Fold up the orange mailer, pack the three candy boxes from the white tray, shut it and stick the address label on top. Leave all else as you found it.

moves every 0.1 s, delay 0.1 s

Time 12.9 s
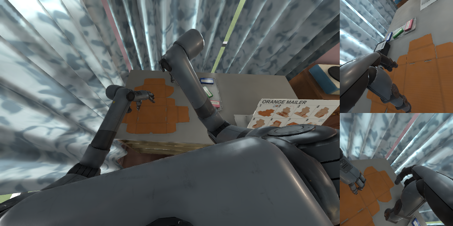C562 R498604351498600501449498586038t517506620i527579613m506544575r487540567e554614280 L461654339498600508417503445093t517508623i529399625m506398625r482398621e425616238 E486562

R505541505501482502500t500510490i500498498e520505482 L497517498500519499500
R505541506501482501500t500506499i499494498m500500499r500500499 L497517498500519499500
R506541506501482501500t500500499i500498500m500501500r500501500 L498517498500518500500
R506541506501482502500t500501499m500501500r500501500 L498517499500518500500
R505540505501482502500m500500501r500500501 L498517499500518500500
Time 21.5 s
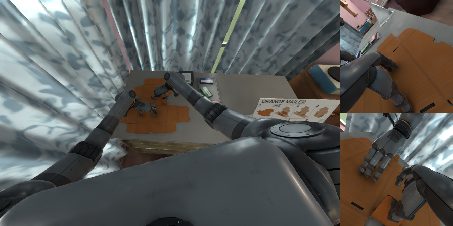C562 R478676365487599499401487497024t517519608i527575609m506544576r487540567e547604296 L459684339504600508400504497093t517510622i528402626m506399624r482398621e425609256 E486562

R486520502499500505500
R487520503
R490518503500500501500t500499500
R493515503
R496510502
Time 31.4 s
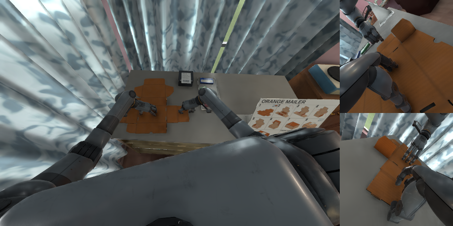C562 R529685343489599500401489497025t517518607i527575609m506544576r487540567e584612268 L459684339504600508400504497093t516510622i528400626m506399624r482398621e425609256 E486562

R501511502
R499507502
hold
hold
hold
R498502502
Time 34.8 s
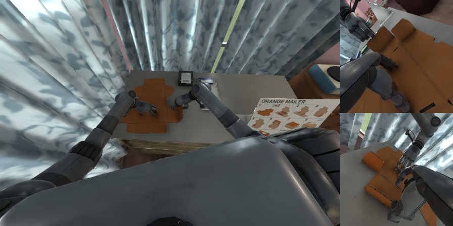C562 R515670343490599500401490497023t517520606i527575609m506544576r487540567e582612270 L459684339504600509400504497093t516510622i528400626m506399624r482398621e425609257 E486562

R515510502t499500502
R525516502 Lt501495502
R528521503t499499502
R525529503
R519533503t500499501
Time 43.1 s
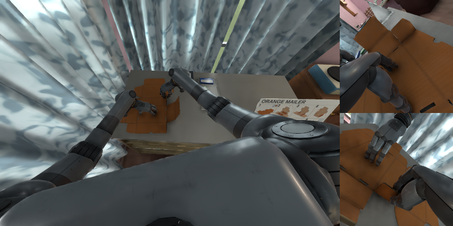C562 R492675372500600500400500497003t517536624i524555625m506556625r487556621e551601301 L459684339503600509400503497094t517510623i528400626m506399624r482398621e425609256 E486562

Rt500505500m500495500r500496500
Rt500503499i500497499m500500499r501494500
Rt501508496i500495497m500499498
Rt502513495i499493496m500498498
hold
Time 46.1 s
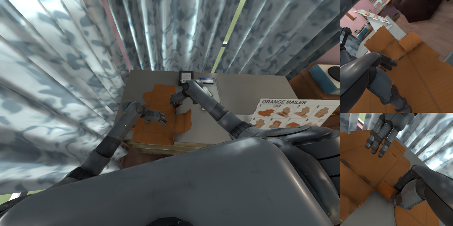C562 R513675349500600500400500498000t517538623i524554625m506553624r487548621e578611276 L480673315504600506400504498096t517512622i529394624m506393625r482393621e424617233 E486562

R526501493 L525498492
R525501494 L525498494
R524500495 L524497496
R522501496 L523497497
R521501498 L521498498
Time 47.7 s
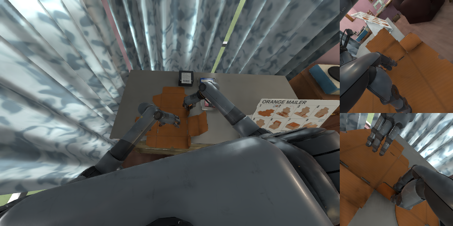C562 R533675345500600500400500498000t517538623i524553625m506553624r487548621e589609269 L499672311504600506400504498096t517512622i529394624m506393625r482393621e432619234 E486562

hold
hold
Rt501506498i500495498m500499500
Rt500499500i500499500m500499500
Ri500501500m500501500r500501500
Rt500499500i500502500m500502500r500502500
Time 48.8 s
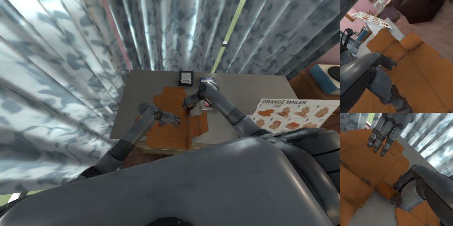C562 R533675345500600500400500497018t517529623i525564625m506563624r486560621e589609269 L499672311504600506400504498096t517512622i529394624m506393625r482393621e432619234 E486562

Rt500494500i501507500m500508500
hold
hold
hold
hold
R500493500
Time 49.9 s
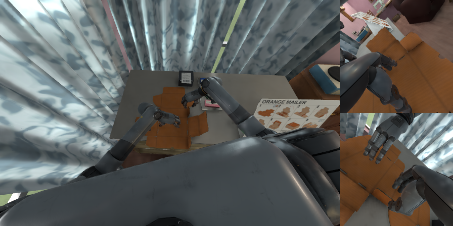C562 R533663345500600500400500497031t517523623i526571625m506571624r485571621e592607268 L499672311504600506400504498096t517512622i529394624m506393625r482393621e432619234 E486562

hold
R500500500
hold
Le507502496
Le514504493
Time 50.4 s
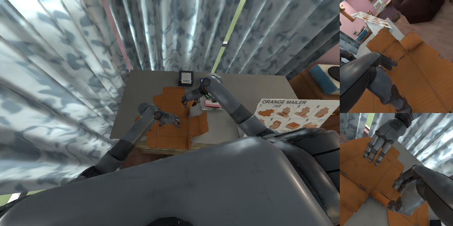C562 R533663345500600500400500497031t517523623i526571625m506571624r485571621e592607268 L499672311504600506400504498096t517512622i529394624m506393625r482393621e433619233 E486562

hold
hold
hold
hold
R497499496t500495500i500505500m500505500r500505500 L490500504e490497505
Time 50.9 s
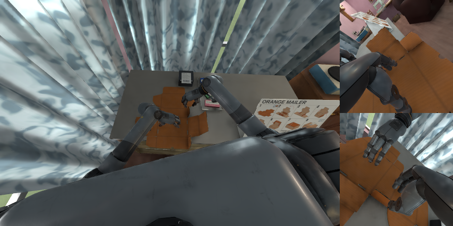C562 R533663345500600500400500497031t517523623i526571625m506571624r485571621e592607268 L499672311504600506400504498096t517512622i529394624m506393625r482393621e436620232 E486562

R494499490501501501500t500489500i501511500m500511500r499511500 L478501510499501499500e480494511
R490498484t500484500i501515500m500516500r499514500 L464503516498502497500e477492515
R487497481501501501500t500482500i502517500m500518500r499516500 L455504520497502497500
R486497479t500481500i502518500m500518500r498517500 L452505523497503497500
R486497478501501500500t500483500i501515500m500516500r499514500 L455505526497503497500
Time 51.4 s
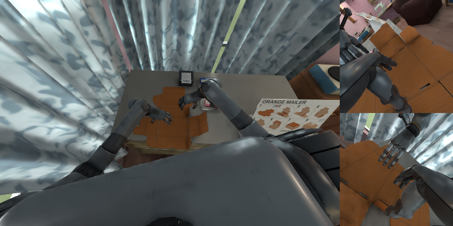C562 R528661337499600501400499499072t516503624i528591625m506592625r484590621e594608261 L480673320508600502400508501096t517512622i529394624m506393625r482393621e425615240 E486562

R487497479502501500500i501510499r499511500 L464505534
R487498479502501501500e498505481 L474506540499500499500
R486498479 L484505536
R486497479501501501500i500501500 L491504527
R487497478 L495502515
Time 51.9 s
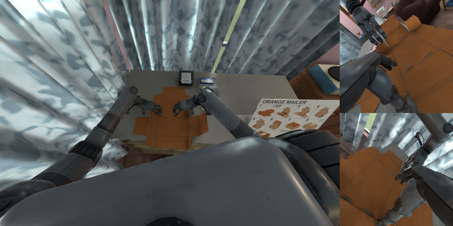C562 R521660325498600504400498501093t516492623i529601624m506602624r483601621e593610251 L467676337511599499401511502096t517512622i529394624m506393625r482393621e426607258 E486562

R487497478501501501500
R487499480502501501500
R489503482
R491510486
R493516490
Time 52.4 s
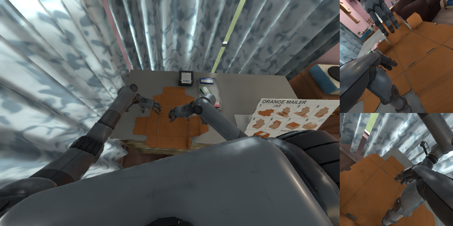C562 R515660316497600507400497502094t516492623i529602625m506602624r483601621e593611245 L467676338510599500401510502096t517512622i529394624m506393625r482393621e427607260 E486562

R496523494500501500500
R499528498
R500531499e492504497
R500530500e492504498
R500525500e494503500
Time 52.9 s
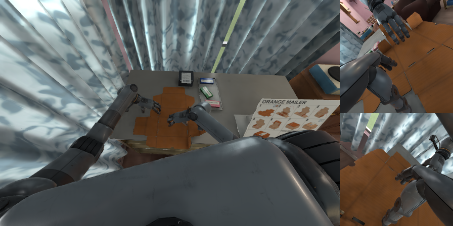C562 R514676314497600507400497503094t516492623i529602625m506602624r483601621e589613242 L467676338510599500401510502096t517512622i529394624m506393625r482393621e427607259 E486562

R500517500
R500509500
hold
L500500500
hold
hold
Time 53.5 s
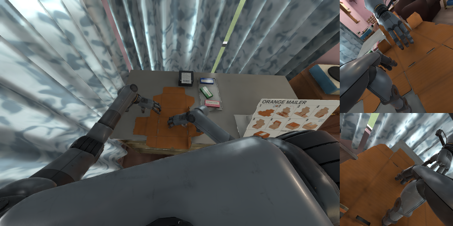C562 R513681314497600507400497503094t516492623i529602625m506602624r483601621e588613242 L467677338510599500401510502096t517512622i529394624m506393625r482393621e427607259 E486562

Lm500506500r500502500
Lm500530495r502520501
Lm500554476r504552488
Lm500553460r505563459
Lm500533457r503545448
Lm500512472r501518459
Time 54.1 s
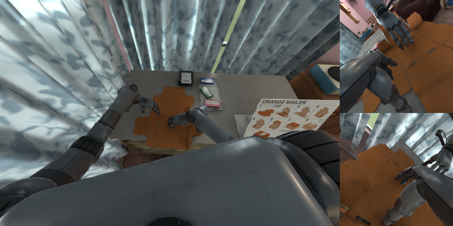C562 R514681314497600507400497503094t516492623i529602625m506602624r483601621e588613242 L467677338510599500401510502074t517513622i529394624m506450596r487453598e427607259 E486562

Lr500503484
Lm500501495r500501494
Lt500498501i500503501r500500497
L500502500t500493502i499508502r500499497
L500505501t500489501i499511501
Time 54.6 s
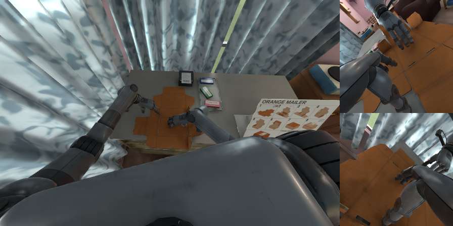C562 R514681314497600507400497503094t516492623i529602625m506602624r483601621e588613242 L467677338510599500401510502069t517512622i529396624m506456575r487460568e427607259 E486562

L500508502t500490501i499512500
L499510502t500489498i499510496
L499511502t500489493i499511491
L499511502t500488487i499513485
L499508502t500488486i499511488
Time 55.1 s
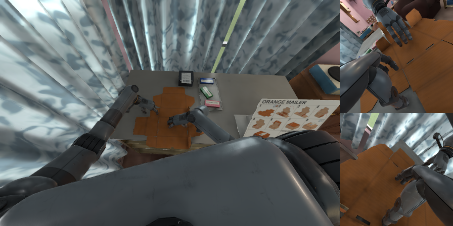C562 R514681314497600507400497503094t516492623i529602625m506602624r483601621e588613242 L467682339510599500401510502041t517494620i527416619m506456575r487460567e429605262 E486562

L500506501t500492492i500502497
Lt501494500i500505499m500500499r500500499
Lt500500498i500500498m500500501r500500499
Lt500499498i500502497r500501500
L499500500t500500497i500500498m500500501r500500501
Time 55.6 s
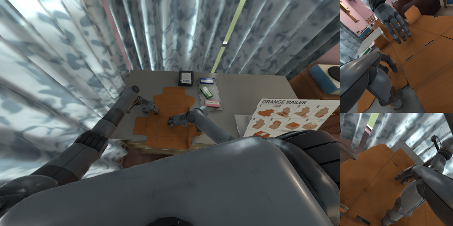C562 R514681314497600507400497503094t516492623i529602625m506602624r483601621e588613242 L467684340510599500401510502026t517483611i527425611m506456574r487460566e430605263 E486562

Lt500499500i500505498m500500499r500500501
R500501500 Lt500499499i500501500m500500499
R500507500
R500512500
R500513500
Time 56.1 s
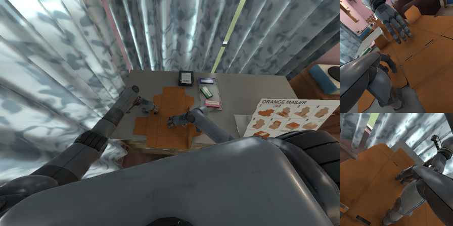C562 R514683314497600507400497503094t516492623i529602625m506602624r483601621e588614243 L466684340510599500401510502025t517482608i526426609m506456575r487460567e430605264 E486562

R500512500
R501512499500499500500
R501513499t500503501
hold
Rt500505501m500502501
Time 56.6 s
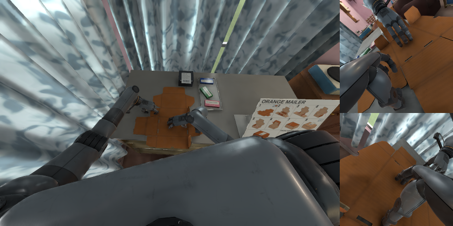C562 R513684315497600508400497503095t517489622i529601625m506600624r483601621e587614244 L466684340510599500401510502025t517482607i527425609m506456575r487460567e430605265 E486562

Rt500504501i500499500m500501501
Rt500508502i500496501m500499501
Rt500511503i500495501
R503513499t500509503i500497501m500500501
Rt500507502i500498501m500501501
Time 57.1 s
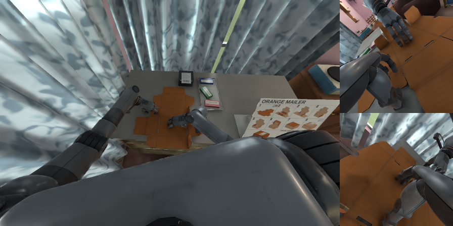C562 R513684315497600508400497503095t517488622i528600625m506600624r483601621e587614244 L466684340510599500401510502025t517482607i527425609m506456575r487460567e430605265 E486562

Rt500508502m500500501 L500503502
L501505501
Rt500506502m500500501 L502506501
Rt500505502i500499500m500501501 L501507502
Rt500504502 L501506502
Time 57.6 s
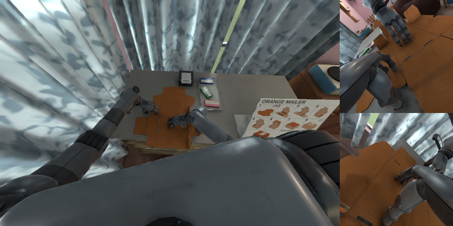C562 R513684315496600508400496503094t517489622i528600625m506600624r483601621e587614244 L467685340510599500401510502025t517482607i527425609m506456575r487460567e432604265 E486562

Rt500504501i500500499 L501506502
Rt500504501 L501506502
Rt500505502i500499501 L501506502
Rt500510503i500497501m500500501 L500507501
Rt500509502 L500501502
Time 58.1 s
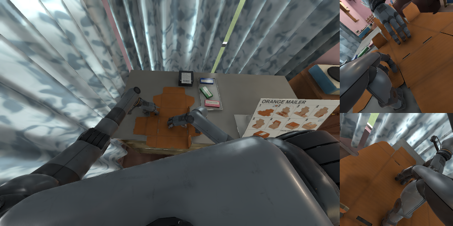C562 R513684315497600508400497503095t517489622i529601625m506600624r483601621e587614244 L467688340510599500401510502025t518482607i527425609m506456575r487460567e433603267 E486562

Rt500511503i500496501m500499501
Lt500500501
hold
hold
hold
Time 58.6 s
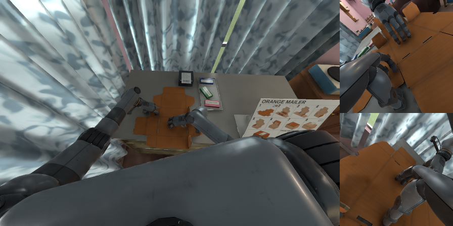C562 R513684315497600508400497503094t516490623i528600625m506600624r483601621e587614244 L467688340510599500401510502025t517482608i527425609m506456575r487460567e433604267 E486562

Rt501509503i500497501m500499501
Rt501507502i500498501m500500501 L502502501
Rt500505502 L506502502
Ri500499500 L508502502
Rt500504501m500501501 L506502502
R502514499 L504502502
Ri500501500
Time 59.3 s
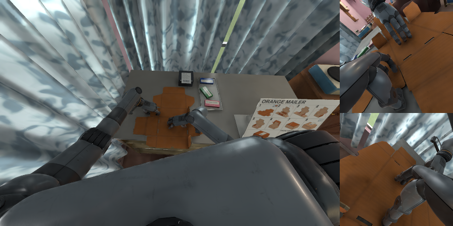C562 R513684315496600508400496503094t516489622i528599626m506600624r483601621e587614244 L469688340510600500401510502026t518483608i527425609m506456575r487460567e434604267 E486562

Ri500502499
Rt500504501 Lt499499499
L503501502
L503499502
L503497502
Ri500503499 L504494502
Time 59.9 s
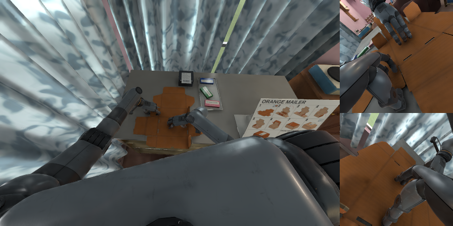C562 R513684315496600508400495503094t516489622i528598626m506599624r483601621e588614244 L470687340510600500401510502026t517483608i527425609m506456575r487460567e434604266 E486562

Rt500503502 L504492502
L504491502
L504492502t500497499
hold
hold
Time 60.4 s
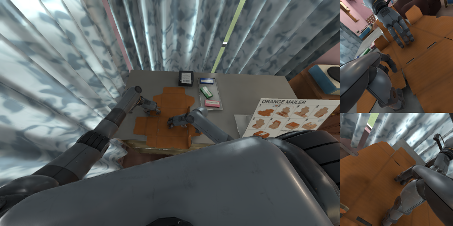C562 R513684315496600508400496503094t516488622i528598626m506599624r483601621e588614244 L470683340510600500401510502026t517483608i527425609m506456575r487460567e432605264 E486562

hold
L506495503
L509489503t500497499
L513485503499501499500
L516484502e496500499
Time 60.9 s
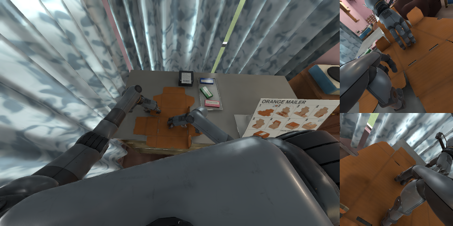C562 R513684315496600508400496503094t516488622i528598626m506599624r483601621e588614244 L471680341510600500401510502026t518483608i527425609m506456575r487460567e431606264 E486562

L520485502t499496499e493498500
L523489502t498496499e494496502
L526492502e498495504
L527497501e503498504
L527502501e509500503
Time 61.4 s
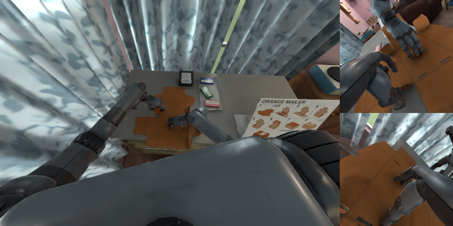C562 R513684316496600508400496503094t516488622i528598626m506599624r483601621e588614245 L482672341510599500401510502023t518480606i527425609m506456575r487460567e429604265 E486562

L526506502t498500502
L523511502t498502502
L519514501500500499500t498504502
L517514501500500496500
L515517501500500493500t500502501
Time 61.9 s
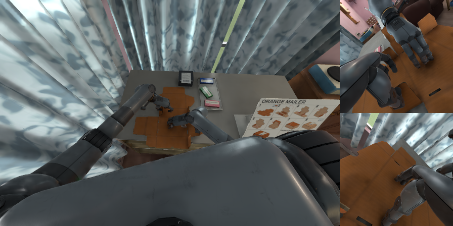C562 R513684315496600508400496503094t516488622i528599626m506600624r483601621e587614244 L493675340511599499401511503024t516481608i527425609m506456575r487460567e436604267 E486562

L513519502500499494500t501502501
L511519502
L509516502500500500500t501501500
L506514502t501500500
L503509502
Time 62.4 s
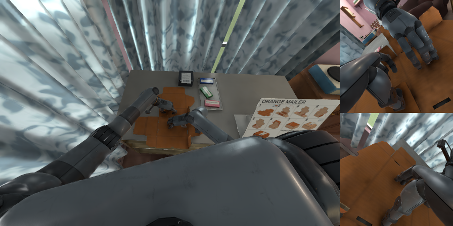C562 R513684315496600508400496503094t516488622i528599626m506599624r483601621e587614244 L500684340518598499402518502026t516483608i527425609m506456575r487460567e444602270 E486562

L501503502t501500500
L498497501
L495490501
L488484502
L482481502
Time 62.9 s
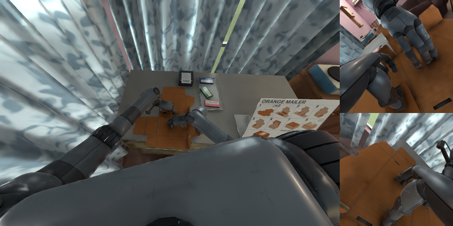C562 R513684315496600508400496503094t516488622i528599626m506599624r483601621e587614244 L499681340517598500402517502026t517483608i527425609m506456575r487460567e440604268 E486562

L478483502t500499500
L475487503499500501500
L474493500499500503500
L475497494500500505500
L478502479500500504500
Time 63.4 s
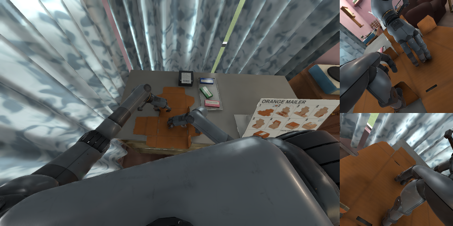C562 R513684315496600508400496503094t516488622i528599626m506599624r483601621e587614244 L486674339514599500401514502025t518482608i527425609m506456575r487460567e429606262 E486562

L481505464
L483508454499500501500
L483510452
L482513453
L480515453
